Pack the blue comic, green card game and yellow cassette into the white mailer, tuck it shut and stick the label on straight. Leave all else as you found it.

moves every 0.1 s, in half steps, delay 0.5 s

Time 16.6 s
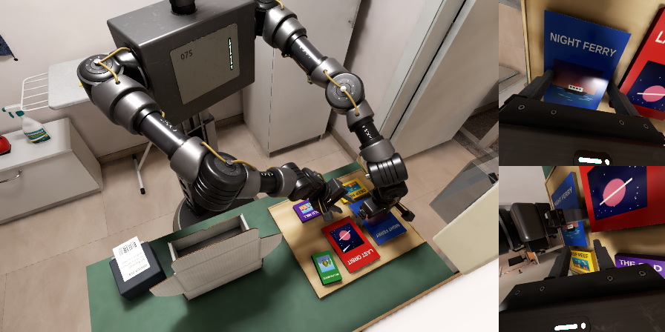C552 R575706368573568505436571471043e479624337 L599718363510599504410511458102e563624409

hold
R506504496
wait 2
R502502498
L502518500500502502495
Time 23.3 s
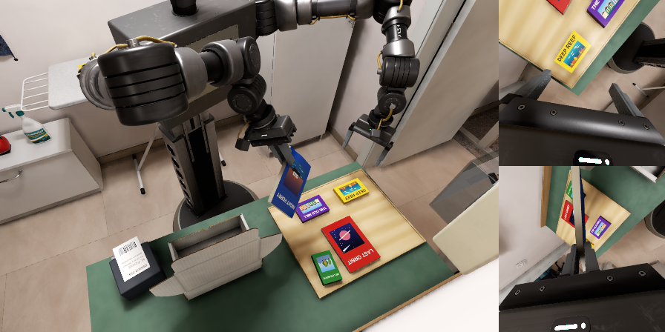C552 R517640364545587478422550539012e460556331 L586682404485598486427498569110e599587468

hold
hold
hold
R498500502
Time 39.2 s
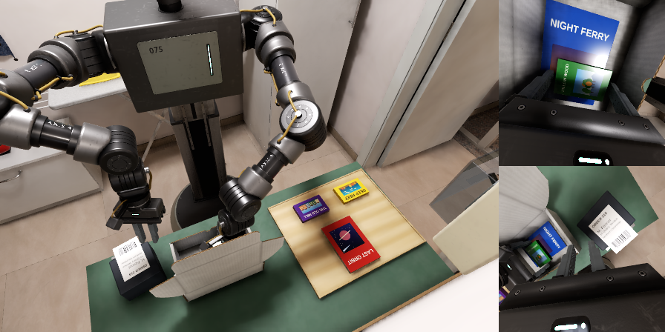C552 R426679327502594467400503502025e378576340 L475716331480598493463499593102e528618373

L576452539
L602480555
L616494562500500502496
L620502564
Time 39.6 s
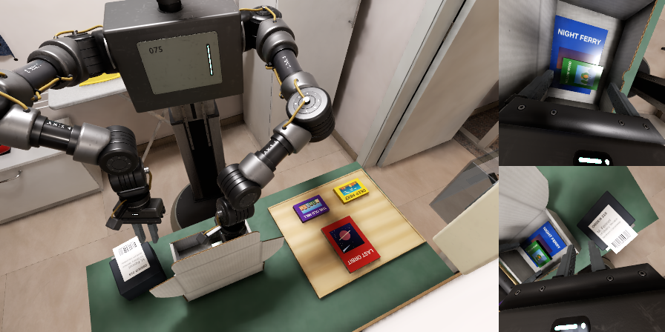C552 R426679327502594467400503502025e378576340 L475700331480598492462500593102e531609373

L614502562502498500497
L614502562
L612502562e591488578
L614504562500498500500
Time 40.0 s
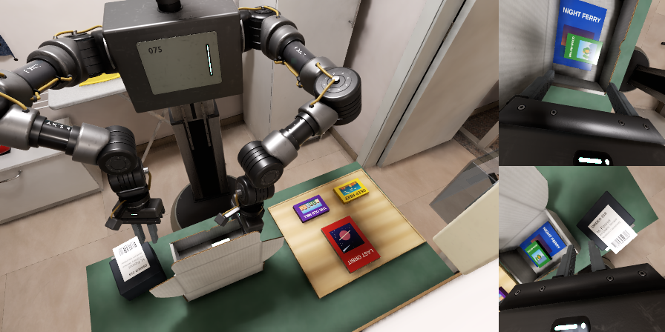C552 R426679327502594467400503502025e378576340 L494691341481598492462500593095e552600381

L616502562500498500496
L618504564
L614502562500498500500
L614502562
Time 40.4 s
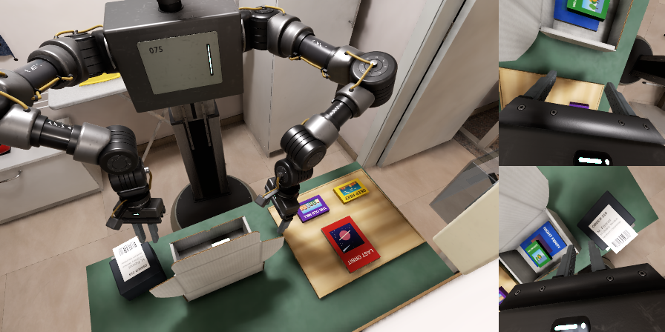C552 R426679327502594467400503502025e378576340 L517692354481598492461500592092e573599396

L614500562
L614502562502498500500e541494597
L614504562
L616506560500498498500
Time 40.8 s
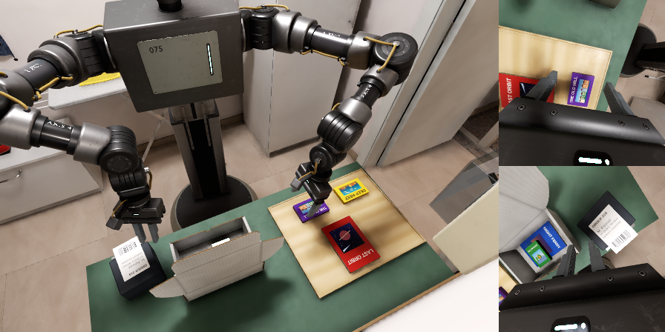C552 R427679327502594467400503502025e378576340 L541692366480598491460500592088e589599416

L610514560500498498500
L595540551
L575566541
L545554523
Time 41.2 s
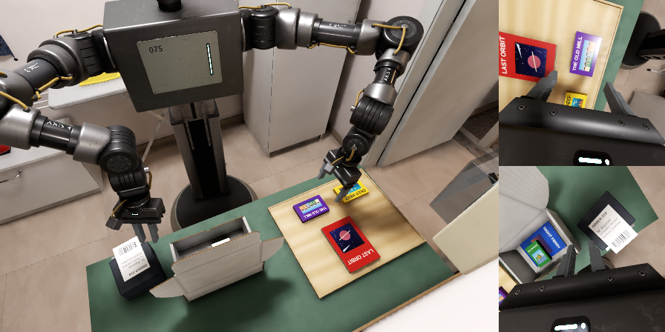C552 R426679327502594467400503502025e378576340 L565693379480598491459500591088e598598437

hold
L498500500
L496498500500498500500
hold
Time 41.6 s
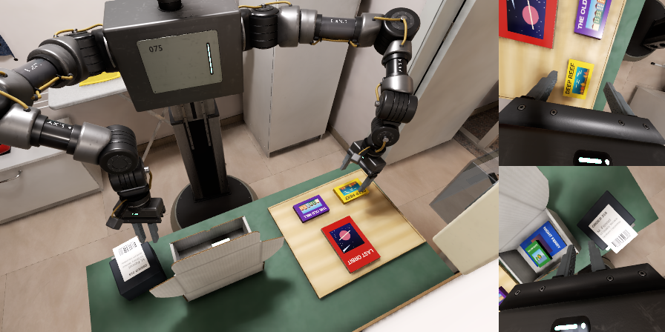C552 R426679328502594467400503502025e378576340 L583698389481598491458500591088e600601449

L500500500
L500518498500500500497
L500548494
L500566494500502498500
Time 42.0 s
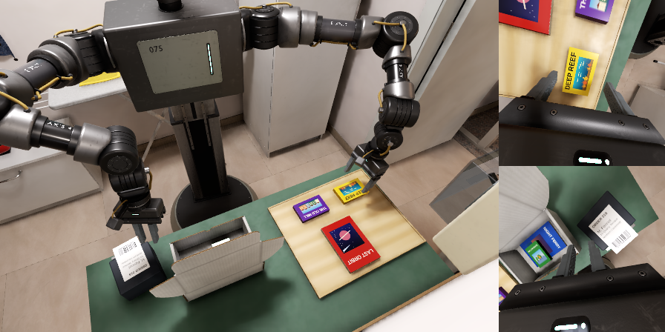C552 R426679327502594467400503502025e378576340 L586703391481598491458500591088e601604450

L500564496500500498496
L500548500
L502526502498500500496
L500510500
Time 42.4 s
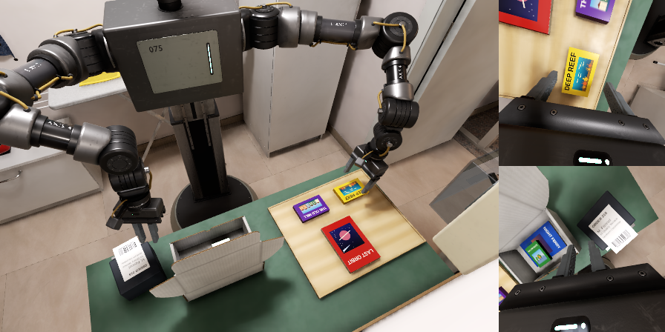C552 R426679327502594467400503502025e378576340 L586706391481598491458500591085e601604450

L500502500500500500496
hold
L500500500500500500496
hold
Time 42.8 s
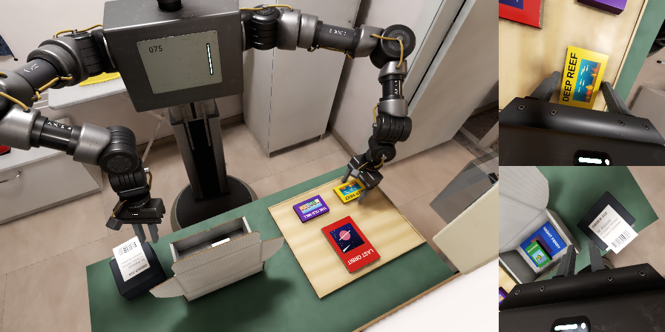C552 R426679327502594467400503502025e378576340 L586717390481598492458500591077e599610444

L500498502500500500496
hold
L500498500500500500496
L500490498
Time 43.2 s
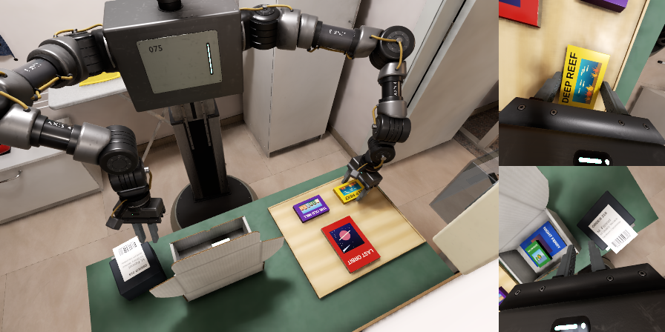C552 R426679327502594467400503502025e378576340 L586718390481598491458500591069e599610444

L498472500
L498448500
L500428502e506464524
L500414500e506458524
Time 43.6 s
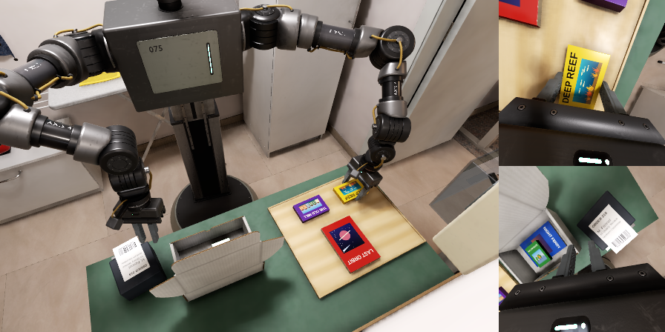C552 R426679327502594467400503502025e378576340 L587718390481598491458500591068e599610444

L498412500
L498430500
L500464500
hold
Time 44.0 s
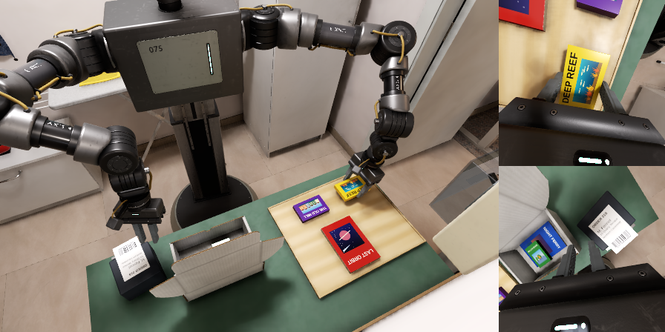C552 R427679327502594467400503502025e378576340 L587709390481598491458500591068e600606447

hold
L500500500
L490498497
L451496477
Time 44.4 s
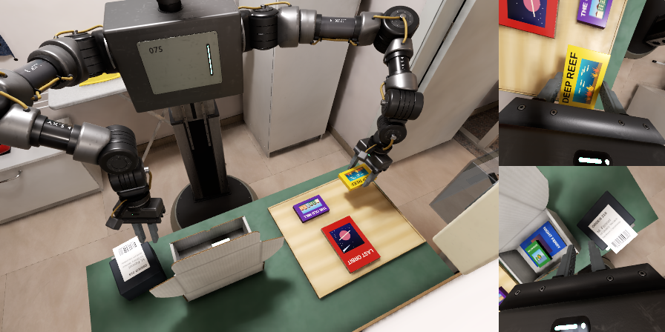C552 R426679327502594467400503502025e378576340 L586695390481598491458500591068e601601451

L409496452500502500500
L386496438
L380496436500502500500e476494410
L380496440e468494406
